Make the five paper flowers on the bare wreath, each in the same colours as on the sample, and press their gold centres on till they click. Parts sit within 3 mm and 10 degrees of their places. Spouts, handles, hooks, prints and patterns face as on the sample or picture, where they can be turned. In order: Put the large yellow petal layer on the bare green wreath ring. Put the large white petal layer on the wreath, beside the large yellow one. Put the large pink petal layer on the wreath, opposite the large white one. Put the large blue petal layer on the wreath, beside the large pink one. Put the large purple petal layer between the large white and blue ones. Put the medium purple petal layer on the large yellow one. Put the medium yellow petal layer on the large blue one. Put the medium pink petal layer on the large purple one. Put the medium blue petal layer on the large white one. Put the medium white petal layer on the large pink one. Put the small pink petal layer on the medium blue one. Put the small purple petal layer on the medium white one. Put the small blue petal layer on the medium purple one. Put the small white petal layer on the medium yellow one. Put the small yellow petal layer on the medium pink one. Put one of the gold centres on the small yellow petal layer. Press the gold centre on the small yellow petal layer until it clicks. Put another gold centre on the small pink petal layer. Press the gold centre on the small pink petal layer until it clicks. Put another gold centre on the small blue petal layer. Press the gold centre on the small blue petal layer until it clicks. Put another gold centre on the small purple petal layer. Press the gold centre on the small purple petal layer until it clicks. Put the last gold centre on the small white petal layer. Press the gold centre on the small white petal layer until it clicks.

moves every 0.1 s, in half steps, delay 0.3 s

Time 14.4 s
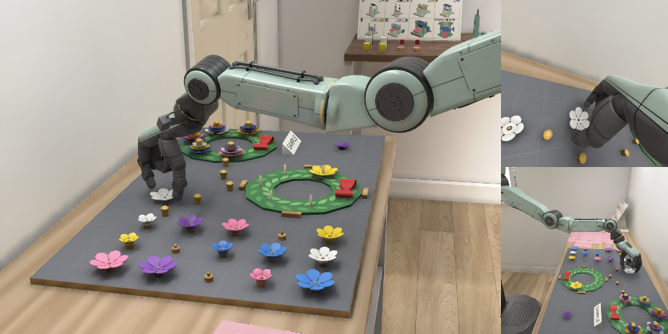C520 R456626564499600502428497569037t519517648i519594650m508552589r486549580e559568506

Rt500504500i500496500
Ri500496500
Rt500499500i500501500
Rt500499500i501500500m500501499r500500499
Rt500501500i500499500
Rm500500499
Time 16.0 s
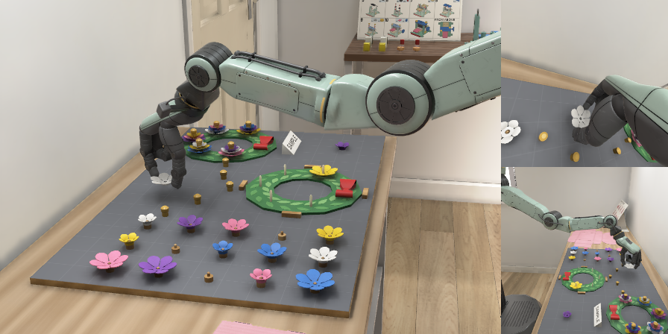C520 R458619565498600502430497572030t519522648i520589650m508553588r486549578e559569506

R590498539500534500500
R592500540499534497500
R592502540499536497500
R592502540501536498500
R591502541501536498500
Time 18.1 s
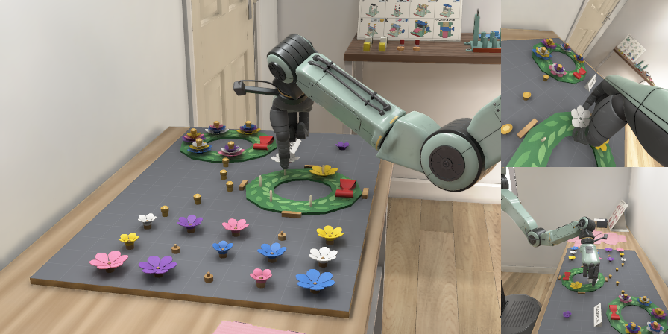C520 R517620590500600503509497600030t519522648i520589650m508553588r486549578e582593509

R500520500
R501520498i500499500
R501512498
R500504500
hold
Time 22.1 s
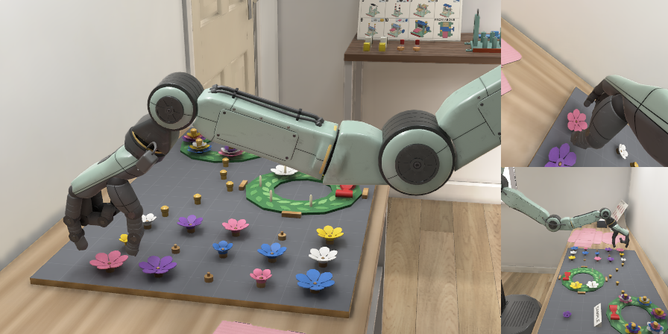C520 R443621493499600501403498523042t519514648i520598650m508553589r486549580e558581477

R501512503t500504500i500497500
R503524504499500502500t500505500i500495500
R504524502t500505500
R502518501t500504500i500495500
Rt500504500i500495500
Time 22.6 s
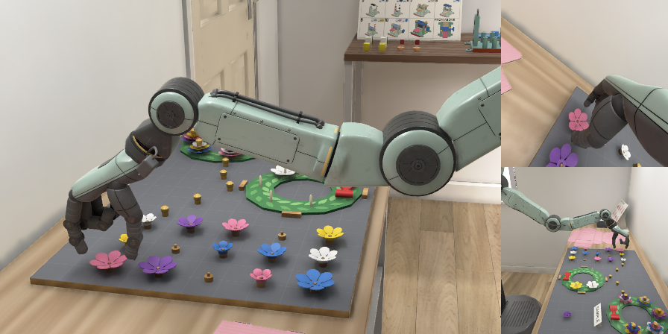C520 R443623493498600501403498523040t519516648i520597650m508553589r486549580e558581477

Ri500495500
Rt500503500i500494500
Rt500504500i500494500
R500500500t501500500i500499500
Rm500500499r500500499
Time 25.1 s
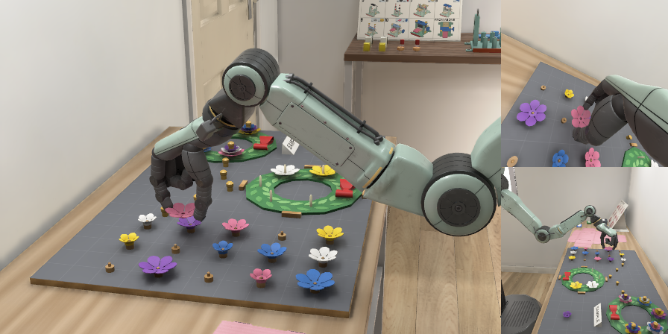C520 R474614514497600502418496558029t519522649i520588650m508553587r486549578e575598481

R590502561501532498500
R589502558500532496500
R589502558500532496500
R590502561501530498500
R588502560501530498500
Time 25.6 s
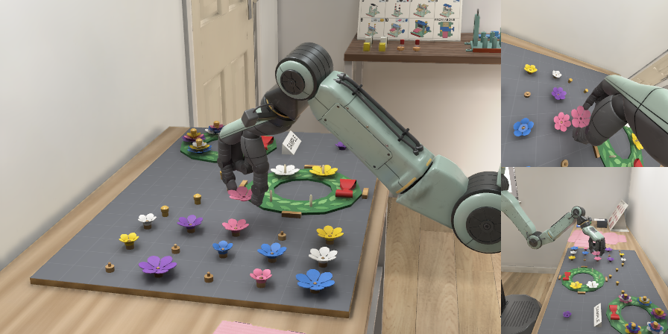C520 R499614531497600502439497579029t519522649i520588650m508553587r486549578e587607484

R580506554499532497500
R567512545501530498500
R544524529501520498500
R523528516501512498500
R510520507501506498500
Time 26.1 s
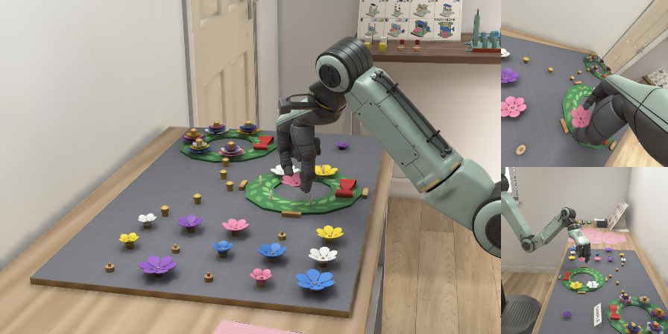C520 R522615546498600502464498593029t519522649i520588650m508553587r486549578e597611487

hold
hold
hold
R500504500
R499508502
R499510502
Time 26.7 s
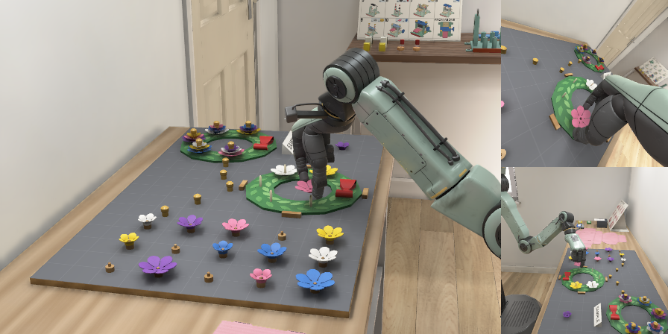C520 R527619549499600503472497596029t519522649i520588650m508553587r486549578e601613486

R500510500
R500514500
R500518500
R500522500t501502499
R500520500
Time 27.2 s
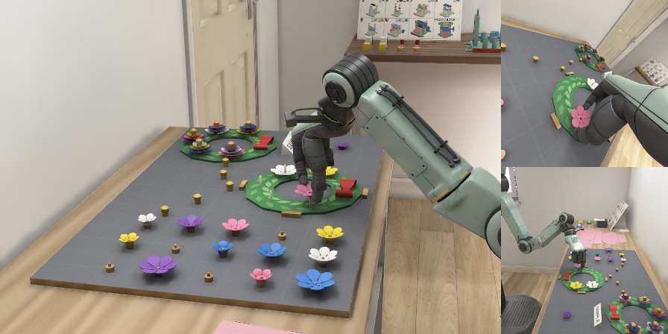C520 R527622549499600503472497596029t519522649i520587650m508553587r486549578e602614486

R500512500t501502500
hold
hold
hold
R500500500t500501500i500499500
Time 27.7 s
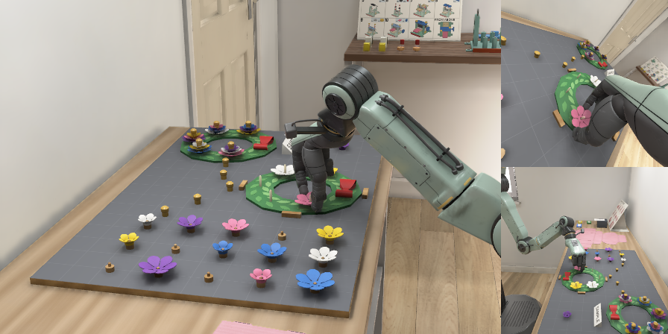C520 R527626549499600502472497596029t519522648i520587650m508553587r486549578e604615485

Rt500500499i500499500
Rt500499500i500501500
R500498500t500499500
R500492500t500499500i500502500
R500484500t500498500i500502500
R500474500t500495500i500505500
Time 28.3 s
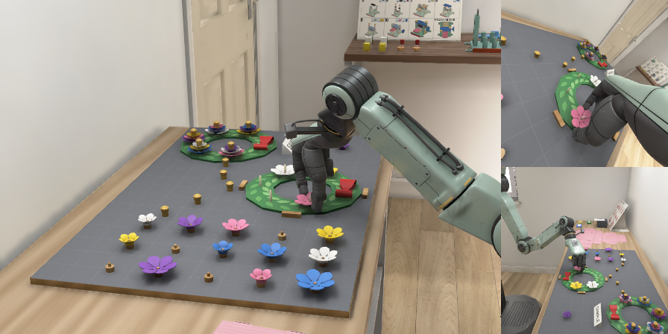C520 R527626549499600503472497596030t519521648i520588650m508553587r486549578e604615484

R499466497500498500500t500493500i500508500m500500501r500500501
R499462484500488500500i500507500m500500502r500500502
R499464466498478499500i500505500
R497476447498472499500
R497488431500468500500
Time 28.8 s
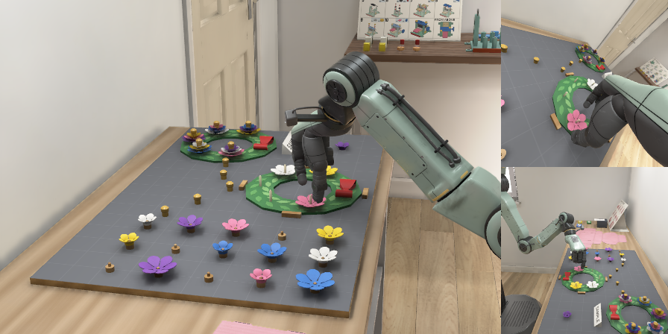C520 R526620549499600503470497595040t519515649i520595650m508553588r486548578e602614486

R496496424500466500500
R496500424500464500500
R498502425498464499500
R498500425498466499500
R496500424498466499500
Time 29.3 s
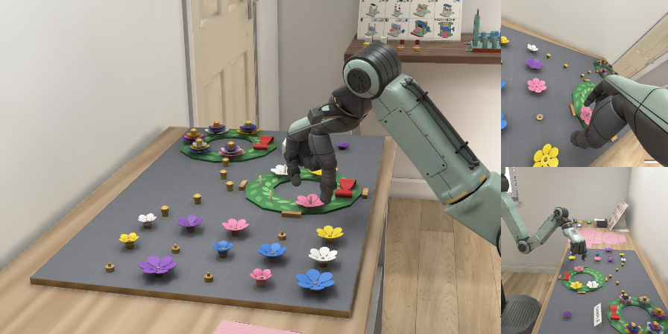C520 R526615532498600503444497583043t519514648i520599650m508553589r486549579e605616481

R496502424498464499500
R496500424497464501500
R498500425497466501500
R498500425498466499500
R496500424498464499500
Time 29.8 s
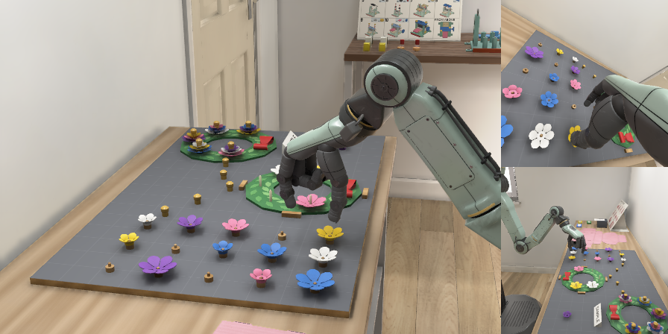C520 R525615511498600502420497559043t519514648i520599650m508553589r486549579e610618475

R496502424498464499500
R498502425497466501500
R498502429497466501500
R497506436498464499500
R496514446498466499500
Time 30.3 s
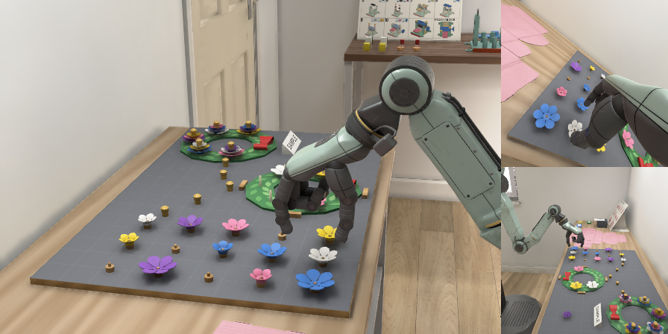C520 R524615490498600501404498529043t519514648i520599650m508553589r486549579e614620471

R497520461497468501500
R498522477497476501500
R500522491500486500500
R499514497500494500500
hold
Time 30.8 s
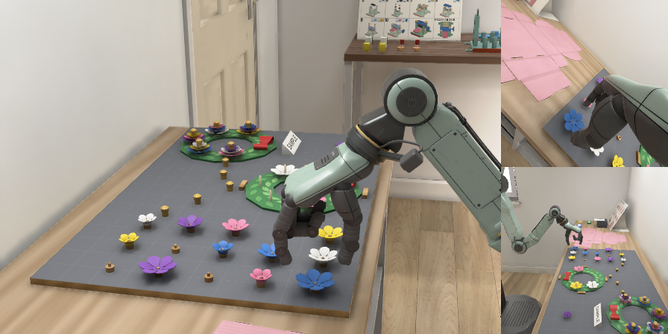C520 R523619475498600500400498498043t519514648i520599650m508553589r486549579e616620469

hold
hold
R501512503t500505500i500496500
R501524503t500506500i500495500
R499526502t500506500i500495500
R500518500t500504500i500495500
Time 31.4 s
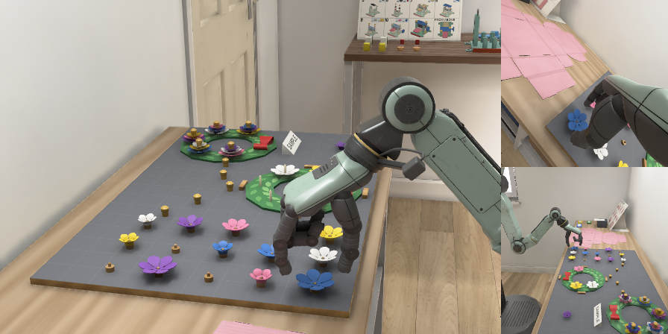C520 R523621474498600500400498494043t519514648i520599650m508553589r486549579e617621469

R500510500t500504500i500495500
Ri500496500
Rt500503500i500496500
Rt501499500i500496500
Rt501500500i500499500
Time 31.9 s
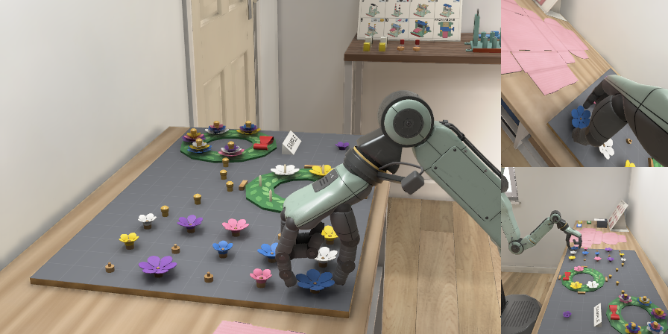C520 R523626474498600500400498494032t519521649i520591650m508553589r486549579e621622468

Ri500501500m500500499r500500499
Rt500502500i499500500
R500498500i500499500
R499496502m500500499r500500499
R499492502
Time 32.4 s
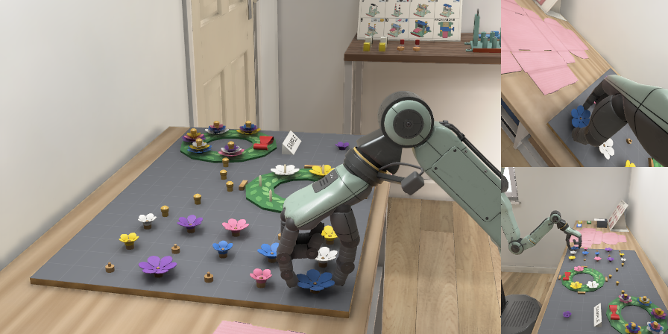C520 R523626474498600500400498494031t520521649i520589650m508553589r486549579e621622468

R500488500
R500476500
R498464504
R496456521
R492456543500502500500
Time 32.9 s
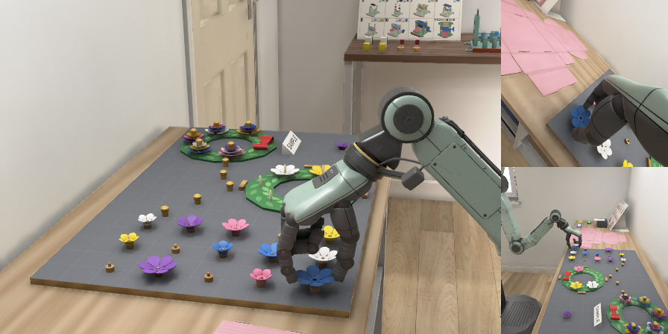C520 R523624474498600500400498494030t520522649i520589650m508553588r486549578e620621468

R487470570
R484488590500502500500
R481498600500502500500
R480500602500502500500
R481500600500504500500
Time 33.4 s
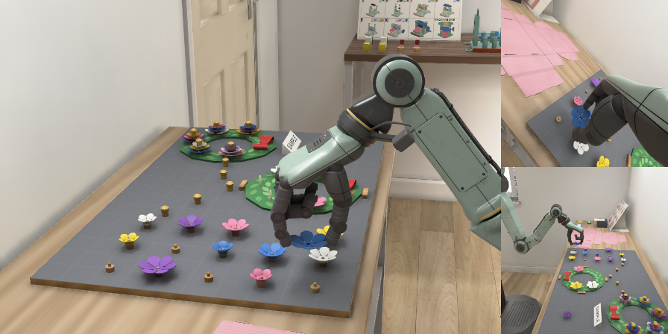C520 R521614486497600500400497495030t520522649i520589650m508553588r486549578e611619473

R481500600
R481500600502502501500
R481498600502502501500
R483498601502504501500
R484500599
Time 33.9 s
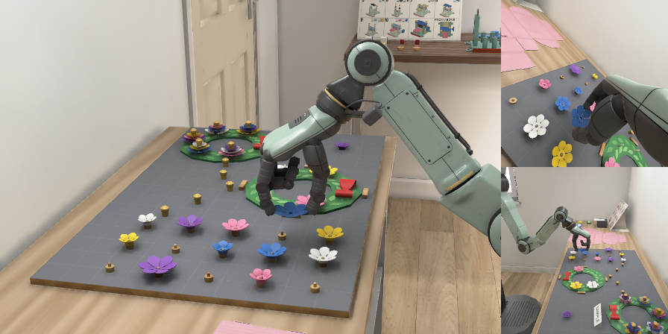C520 R515614514498600499400498497030t520522649i520589650m508553588r486549578e603614486

R482502598502502501500
R481502596502504501500
R484506586
R486512572502502501500
R492520547502502501500
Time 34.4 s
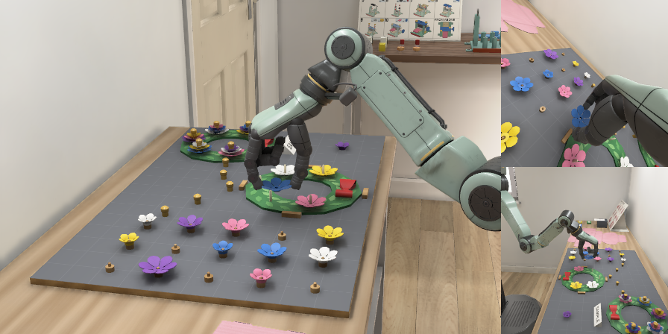C520 R510615542498600499400498499030t520522649i520589650m508553588r486549578e597607500

R495526522
R499518506
hold
hold
hold
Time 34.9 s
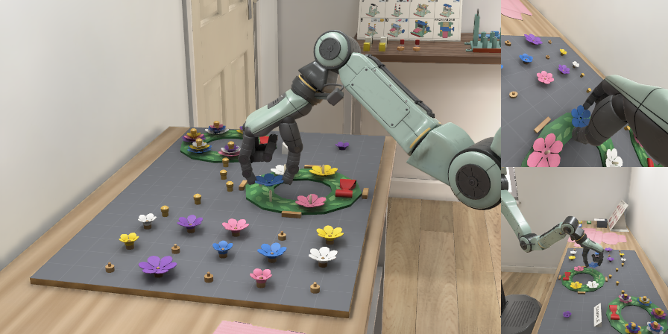C520 R508619557498600499400498501030t520522649i520589650m508553588r486549578e594601509

hold
R501506498
R504510497
R503512499
R500512500
R500514500
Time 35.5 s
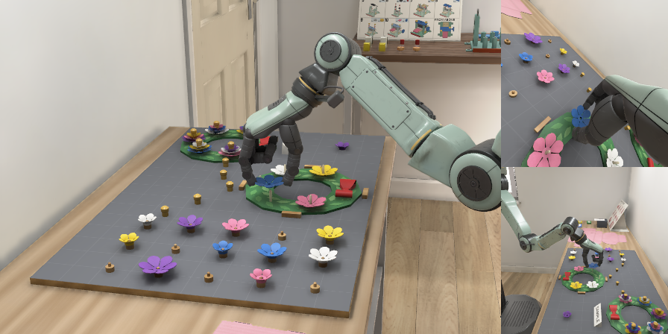C520 R508620557497600500400497501030t520522649i520589650m508553588r486549578e595602508

R500516500
R500518500
R500520500
R500514500
hold
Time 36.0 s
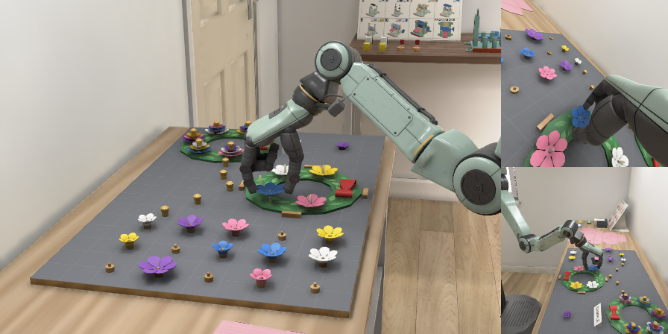C520 R508624556497600500400497501030t520522649i520589650m508553588r486549578e596603507

hold
hold
hold
Rt500499500i500501500
R500498500
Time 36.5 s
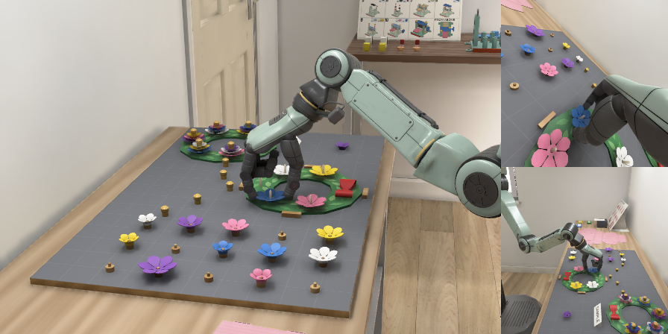C520 R508627556497600500400497501030t520522649i520589650m508553588r486549578e597604506

R501488498t500498500i500502500
R499472497t500498500i500503500
R495456493500502500500t500495500i500506500m500500501r500500501
R488448480500506500500t500493500i500508500
R469460455500512500500i500506500m500500502r500500502
R453480429500516500500r500500501
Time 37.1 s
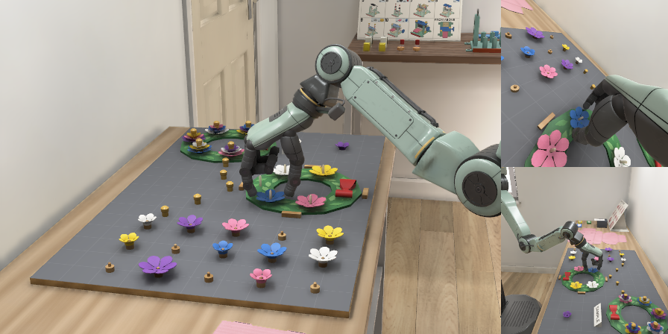C520 R508624556497600500400497501032t520520649i520591650m508553588r486549578e596603507

R444494416500518500500
R441498412500520500500
R443498413500520500500
R443500413500520500500
R444500411500520500500
